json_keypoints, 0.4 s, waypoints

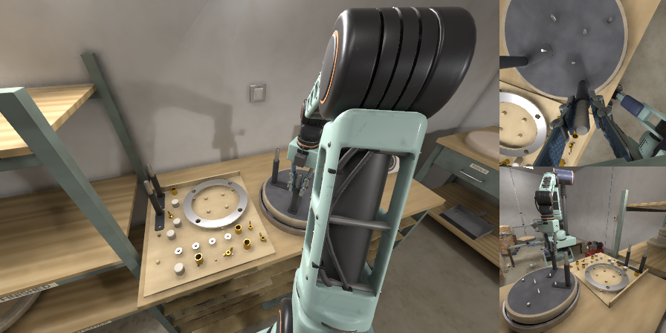R 423 -210 198, 0 2 -100, -79 -61 -1, 25. Base. Camera 2 108 680, 75 -25 -61, -31 -95 0
{"arm": {"points": [422.2, -212.1, 317.8, 440.3, -196.5, 198.1, 404.9, -223.6, 197.5]}, "base": [0.0, 0.0, 0.000]}

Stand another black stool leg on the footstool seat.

{"arm": {"points": [422.1, -211.9, 312.6, 431.4, -203.2, 192.8, 413.9, -216.6, 192.5]}, "base": [0.1, -0.1, 0.000]}
